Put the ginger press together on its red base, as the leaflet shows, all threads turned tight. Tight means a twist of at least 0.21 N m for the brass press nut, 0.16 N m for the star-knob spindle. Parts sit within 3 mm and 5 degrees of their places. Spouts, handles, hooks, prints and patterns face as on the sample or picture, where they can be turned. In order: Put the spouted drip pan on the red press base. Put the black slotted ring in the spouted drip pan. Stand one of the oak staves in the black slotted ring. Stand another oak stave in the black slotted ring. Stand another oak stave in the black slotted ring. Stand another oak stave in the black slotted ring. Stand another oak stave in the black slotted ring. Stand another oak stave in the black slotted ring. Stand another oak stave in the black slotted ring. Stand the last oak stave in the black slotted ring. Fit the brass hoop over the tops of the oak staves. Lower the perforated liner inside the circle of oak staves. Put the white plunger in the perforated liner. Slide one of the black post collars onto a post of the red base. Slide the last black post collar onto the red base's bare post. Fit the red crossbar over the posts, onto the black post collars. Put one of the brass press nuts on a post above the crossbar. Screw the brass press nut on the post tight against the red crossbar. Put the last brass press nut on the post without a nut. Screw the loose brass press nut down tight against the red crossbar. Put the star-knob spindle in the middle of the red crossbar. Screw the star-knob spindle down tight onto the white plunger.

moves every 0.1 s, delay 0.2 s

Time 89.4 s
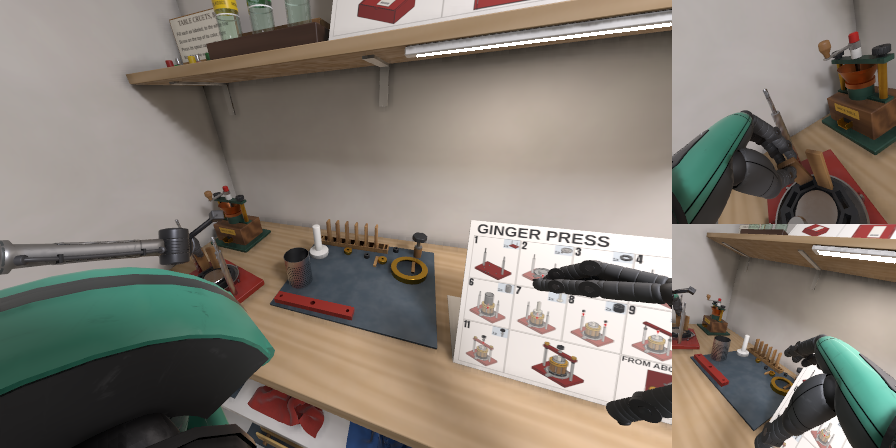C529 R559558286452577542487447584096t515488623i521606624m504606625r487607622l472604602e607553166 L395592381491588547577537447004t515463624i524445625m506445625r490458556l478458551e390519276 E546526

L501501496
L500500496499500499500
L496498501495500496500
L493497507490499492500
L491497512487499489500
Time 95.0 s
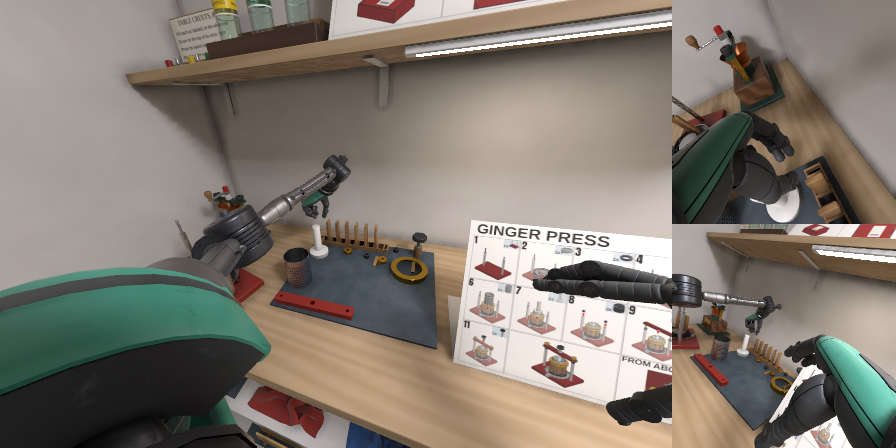C529 R559558286452577542487447584096t515488623i521606624m504606625r487607622l472604602e606553166 L482591432509597525594500466018t514470624i523437625m506436625r490460566l478461559e459552339 E546526

L503503502
hold
hold
hold
L500502500501500499500
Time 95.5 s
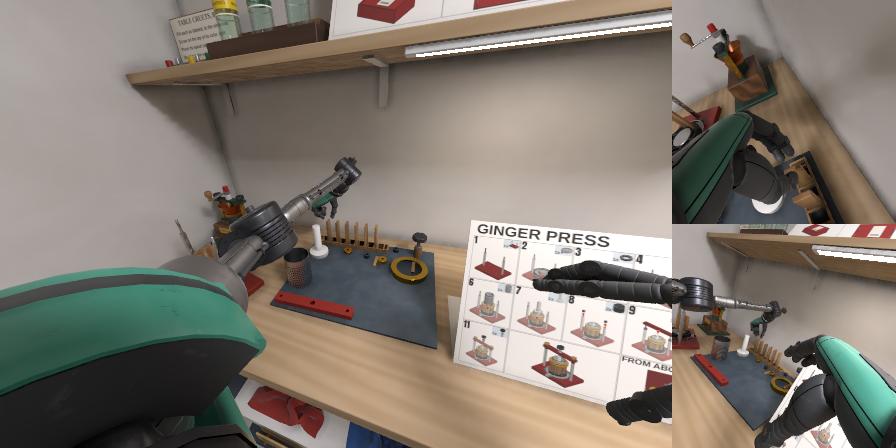C529 R559558286452577542487447584096t515488623i521606624m504606625r487607622l472604602e607553166 L486593434508596525594501466018t514470624i523437625m506436625r490460566l478461559e463552339 E546526

L500504500
L500507500
L500510499
L500512499
L500511500
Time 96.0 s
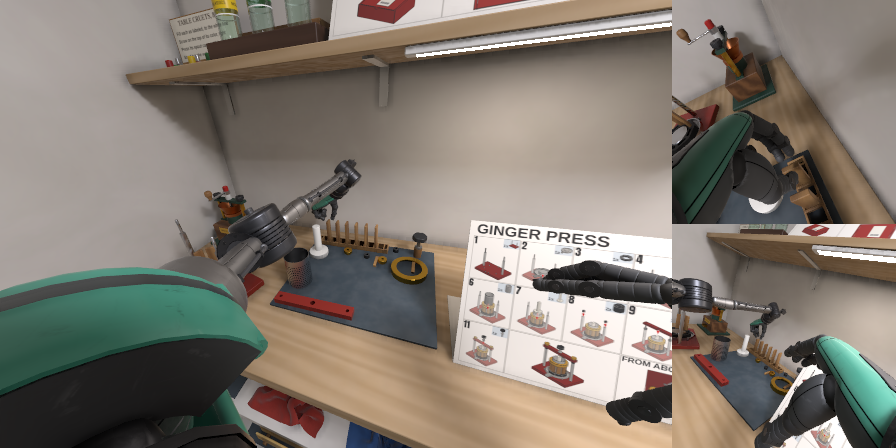C529 R559558286452577542487447584096t515488623i521606624m504606625r487607622l472604602e607553166 L486596434509596526594501466018t514470624i523437625m506436625r490460566l478461559e463554338 E546526

L500508500
L500505500
L500502500
hold
Lt501497500i500502500m500502500
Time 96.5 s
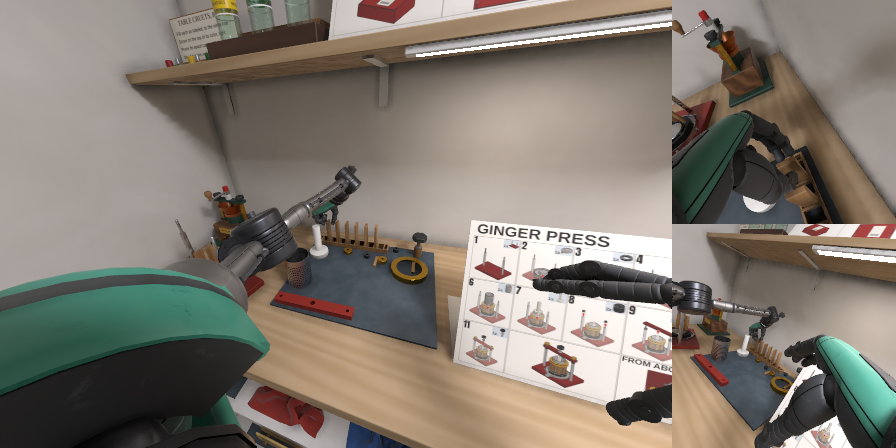C529 R559558286452577542487447584096t515488623i521606624m504606625r487607622l472604602e607553166 L486600434509596526594501466018t514470624i523437625m506436625r490460566l478461559e463555338 E546526

Lt501495500i500504500m500504500
Lm500504500
Lt500496500i500504500m500505500
Lt500496500i500504500m500505500
Li500504500m500505500
Lt500498500i500504500m500505500
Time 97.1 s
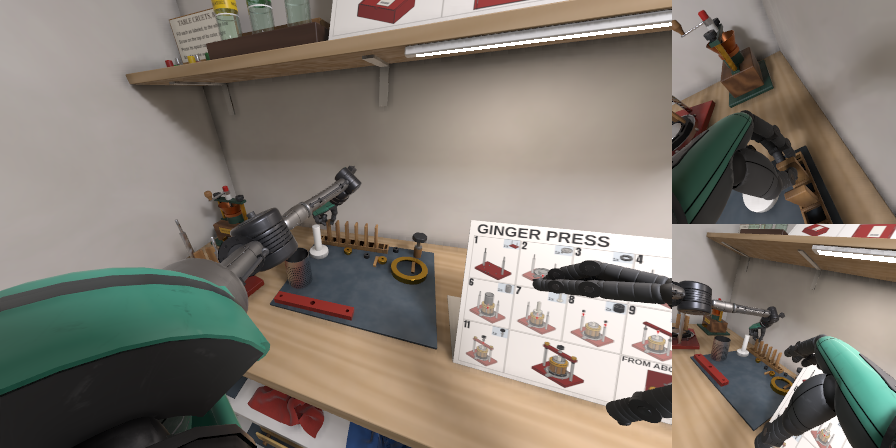C529 R559558286452577542487447584096t515488623i521606624m504606625r487607622l472604602e607553166 L486600434509596526594501466007t515464624i523442625m506442625r490460566l478461559e463555338 E546526

Li500501499m500501499
Lt501491497i500502499m500503498r500500499l501500499
Lt501486495i499504498m499504497r500500497l501499497
Lt501485495i499505498m499506497
L500497500i499507498m499507497r500500497
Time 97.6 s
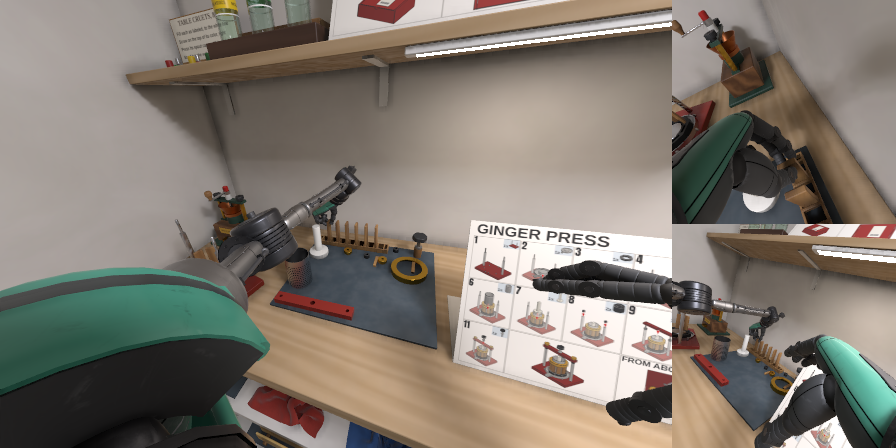C529 R559558286452577542487447584096t515488623i521606624m504606625r487607622l472604602e607553166 L486600434509596526594501466004t515463624i524444625m506444625r490460565l479461558e463555338 E546526

L500493499r500500497l501500498
L500487499l500500498
L499483500r500500497l500500498
L497480499500502500500r500500497l500500498
L493480498499504499500
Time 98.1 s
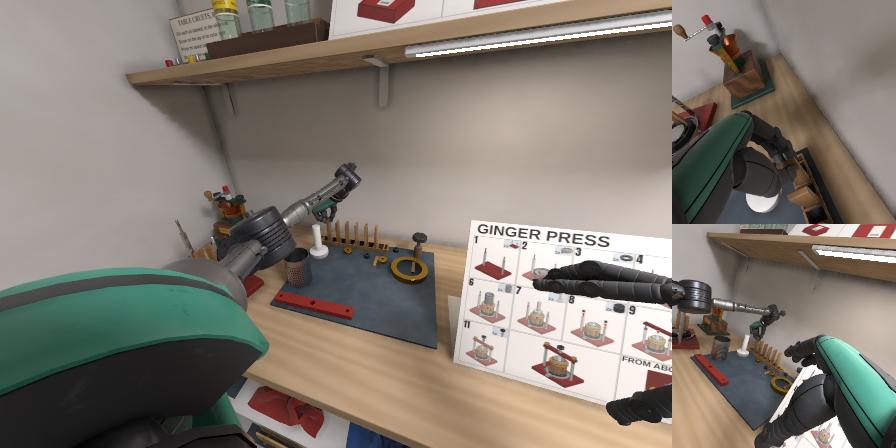C529 R559558286452577542487447584096t515488623i521606624m504606625r487607622l472604602e607553166 L486595434509596526594501466004t515463624i524444625m506444625r490460561l479460555e462554338 E546526

L487484496498508499500r500499497l500499498
L482489495498511498500e462497498
L476493493497515497500
L472497492496518497500r500499499l500499499
L471497491496519497500
